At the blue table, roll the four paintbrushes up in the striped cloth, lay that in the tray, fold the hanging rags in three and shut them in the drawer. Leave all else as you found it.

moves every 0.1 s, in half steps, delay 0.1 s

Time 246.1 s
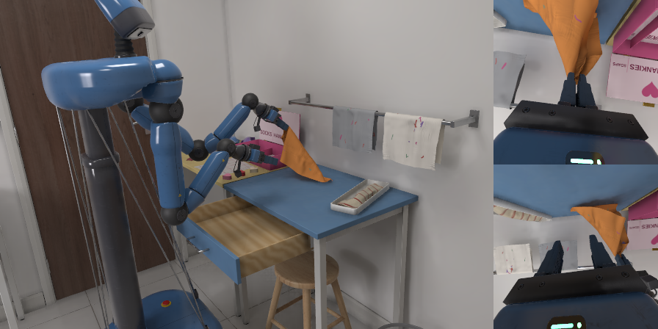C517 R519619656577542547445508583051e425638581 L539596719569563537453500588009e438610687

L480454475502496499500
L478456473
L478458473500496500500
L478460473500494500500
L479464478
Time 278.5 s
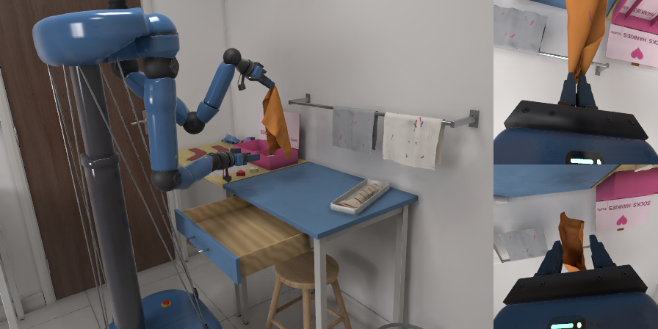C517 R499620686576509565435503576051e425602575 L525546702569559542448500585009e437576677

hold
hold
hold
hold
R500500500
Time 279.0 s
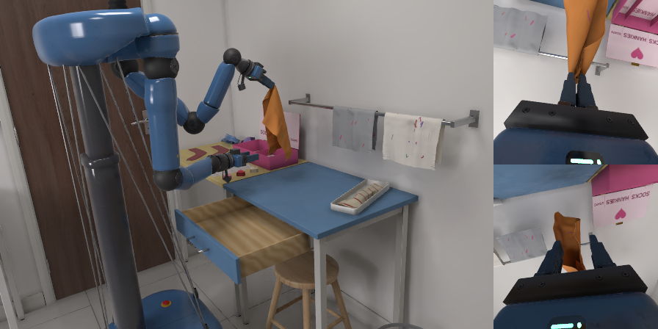C517 R499620687575507566434500575051e425603575 L524546702569559542448500585009e437576677

hold
hold
hold
hold
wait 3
R516502514500496500497
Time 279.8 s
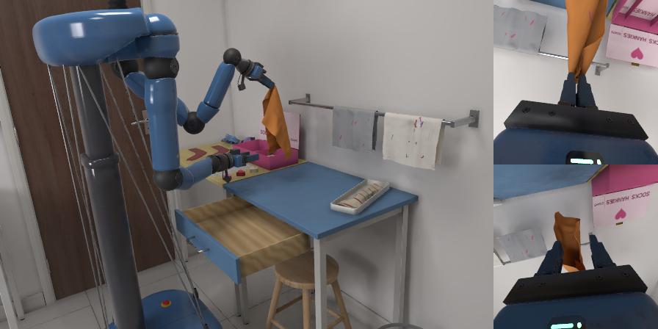C517 R499620687575507566434500575051e425603575 L525546702569559542448500585009e437576677

R533506526502494499500
R539506532503494498500
R536506531502494499500
R534504528501494497500
R533502526501496497496
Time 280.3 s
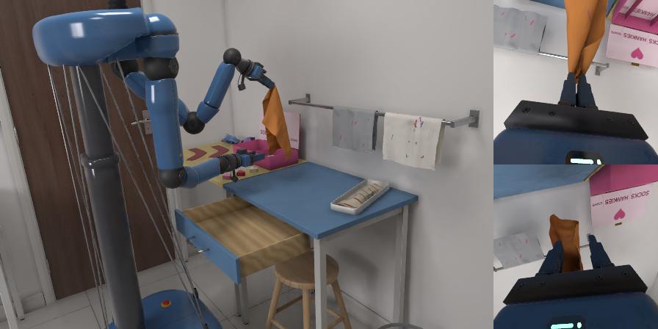C517 R508621694572505569430500572048e429603585 L525546702569559542448500585009e437576677

R530502526
R528502525500498500500
R525502524
R527502523500500500496
R524502523
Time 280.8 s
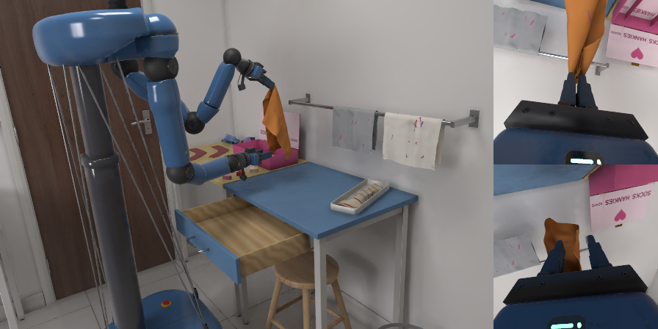C517 R516622702570504571429500570040e434603594 L525546702569559542448500585009e437576677

R520502520
R512500511
hold
hold
hold
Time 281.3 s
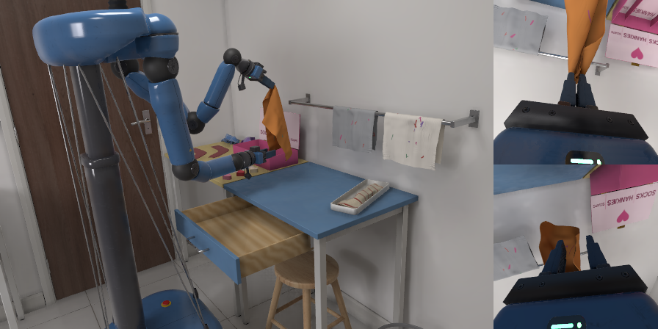C517 R520622705570504571429500570040e437602597 L525546702569559542448500585009e437576677

hold
R500500500500500500494
hold
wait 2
R500498500500500500494
hold
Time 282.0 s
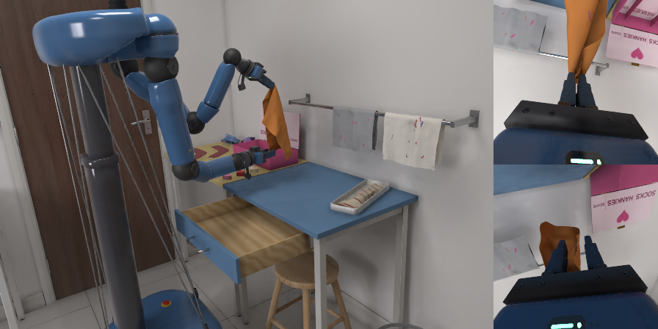C517 R520622705570504571429500570034e437602597 L525546702569559542448500585009e437576677

R500500500500500500494
hold
R497500499500500500494
hold
R500498500500500500494
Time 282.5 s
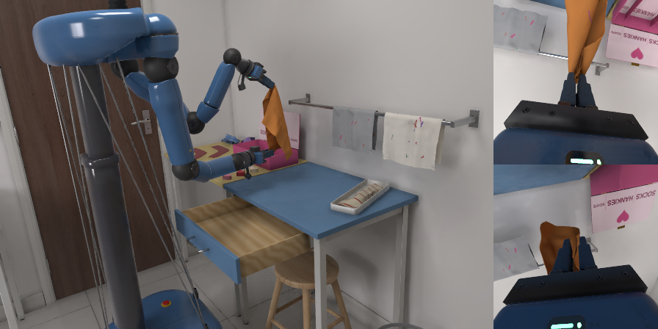C517 R520622705570504571429500570016e437602597 L525546702569559542448500585009e437576677

hold
R500500500500500500497
hold
R500500500500500500497
hold
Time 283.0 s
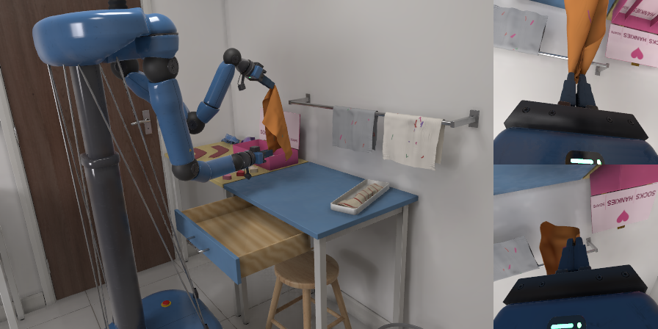C517 R520622705570504571429500570002e437602598 L525546702569559542448500585009e437576677

hold
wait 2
R499498498500500500504
hold
R500500500
hold
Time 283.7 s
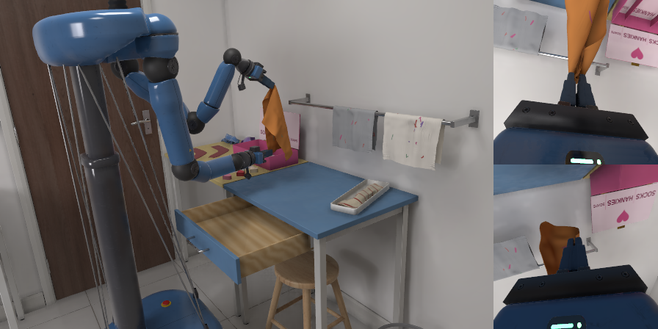C517 R520622705570504571429500570002e437602597 L525546702569559542448500585009e437576677

hold
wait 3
R502496496499500503500 L497500502501502502500
R507492493497500507500 L493500507
R511488488494500506500 L491502513
R511484488494500506500 L490504514
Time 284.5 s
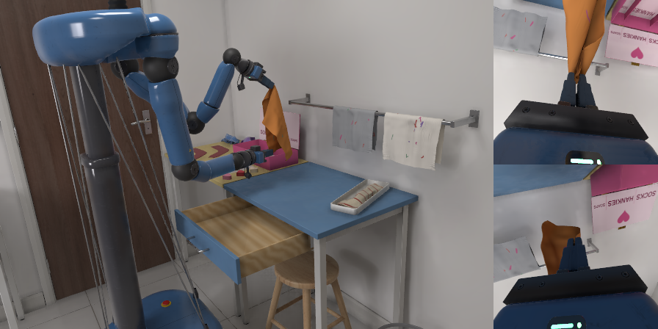C517 R520622704570507571429499570002e436602597 L524546703569559542448500586009e437577678

R511482488494500506500 L489508516
R512482485494500506500 L487510520
R514480481494502506500 L483512525
R518474477493502507500 L478520536
R522470472492502510500 L471528544501500497500
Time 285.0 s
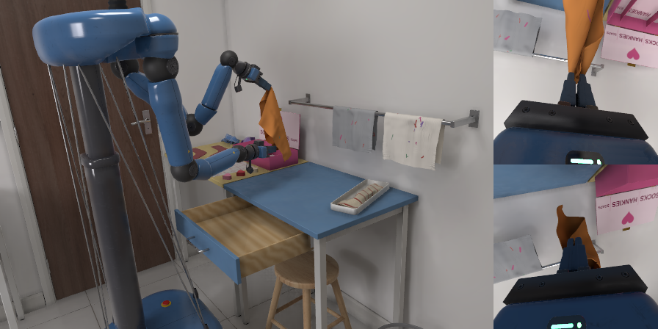C517 R524617700570514570430499571002e436602595 L520549708569559542448500586009e434579681

R521466470490502511500 L468532546502500496500
R521462470489502509500 L470536545
R520460471489502509500 L474538538502500499500
R519460474490504511500 L480538529501500497500
R516458476490504511500 L485540521502500496500
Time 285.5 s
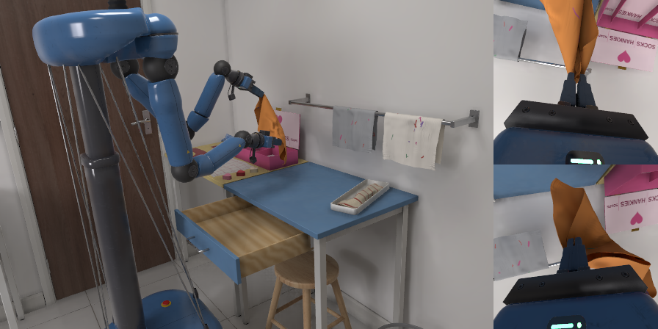C517 R530607692569527567431500572002e437602594 L512558720570557542449500586009e423588686

R512456478490502511500 L488544515
R510452479490502511500 L489546512501500497500
R512450481489504512500 L488550510502498496500
R512448481489504512500 L489552509
R512448481489504512500 L489554509501500497500
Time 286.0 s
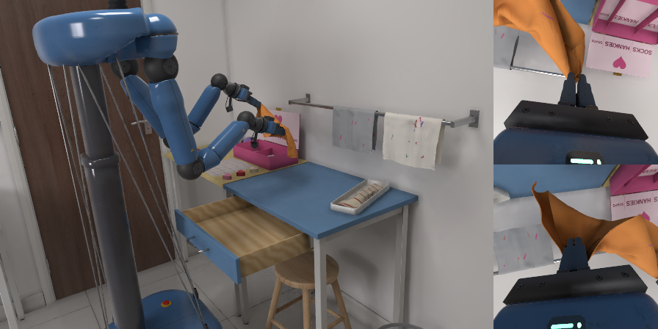C517 R534595686567541561433500574002e442601598 L509571724572554544448500586009e410595686

R509450485490504514500 L490554506502500496500
R507448489491504513500 L490554504502500496500
R505450492490506511500 L493552500502500496500
R504452495490506511500 L493550500502500496500
R502452496492506510500 L494548494502500496500
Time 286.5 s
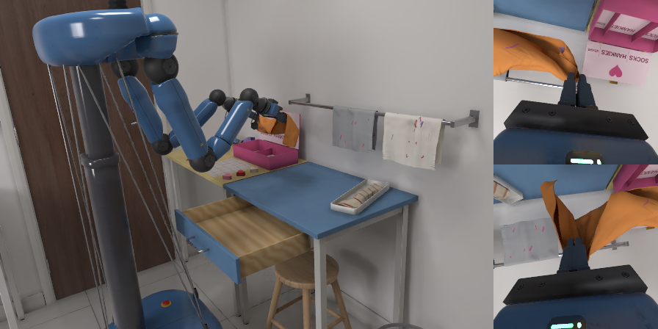C517 R536579682564556553436500577002e455596610 L506587726574551545448500585009e396600683

R500454500494506509500 L495546492502500496500
R498456501495506510500 L497544488502502496500
R498456501494506509500 L498544485502500496500
R499456503494506509500 L499542479502500496500
R499456503494508509500 L499542477504500495500
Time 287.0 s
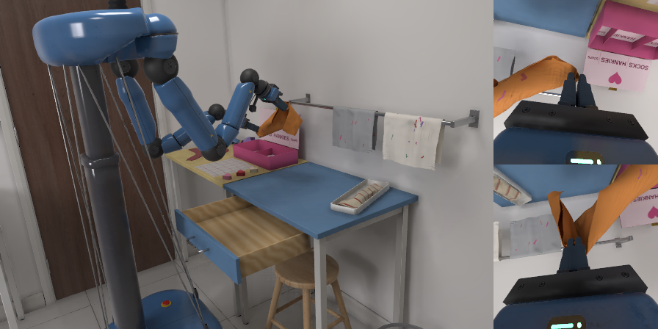C517 R536566682561564546441499581002e464588620 L505600723575547546448500586009e387602680

R498458504495508508500 L502540473504500495500
R496460505495508508500 L502540470502500496500
R495458508494508506500 L502540466501500494500
R495462508496508505500 L503534467503500493500
R498478504498506504500 L502518480
